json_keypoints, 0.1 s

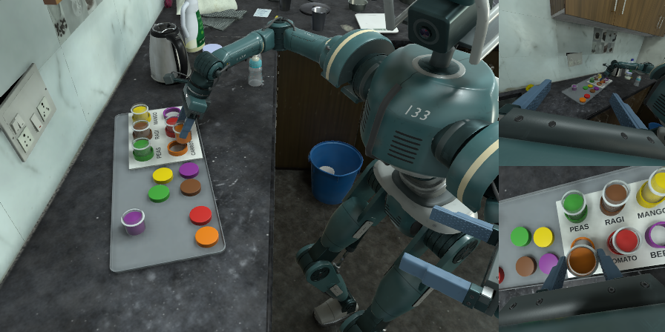R 471 -435 951, 44 -7 -90, -17 -99 0, 56. L 346 316 1240, 47 -88 -7, -88 -45 -16, 110. Base. Camera 682 512 1652, -30 -68 -67, -91 42 -1
{"right": {"points": [418.8, -426.7, 1058.7, 477.8, -397.9, 951.4, 465.1, -472.6, 951.0]}, "left": {"points": [290.0, 422.0, 1248.3, 288.9, 286.8, 1229.3, 403.0, 345.5, 1250.6]}, "base": [0.0, 0.0, 0.000]}

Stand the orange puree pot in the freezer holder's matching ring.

{"right": {"points": [435.1, -427.1, 1053.0, 493.6, -400.6, 945.1, 480.5, -473.0, 945.3]}, "left": {"points": [289.9, 422.0, 1248.3, 288.9, 286.9, 1229.3, 402.9, 345.5, 1250.6]}, "base": [-0.1, 0.0, 0.000]}
